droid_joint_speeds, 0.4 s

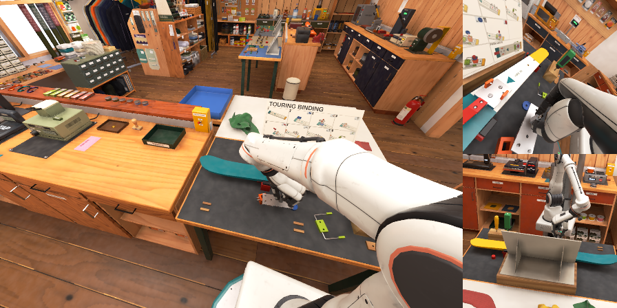R joints -37 1 124 -59 91 104, 424 121 103, -1 1 -100, 18 -98 -1, 1, tips 21 50 176, 23 81 178, 9 64 89, -15 61 79, -31 59 73. Torso joints 472. Base. Camera 17 186 700, 66 25 -70, 36 -93 0

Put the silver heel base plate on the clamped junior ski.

[0.55, 0.01, -0.13, -0.10, -0.18, -0.32, 1.00, 0.000, 0.000, 0.000, 0.000, 0.000, 0.000, 0.000, 0.000, 0.000, 0.000, 0.000, 0.000, 0.000, 0.000, 0.000, 0.000, 0.000, 0.000, 0.000]
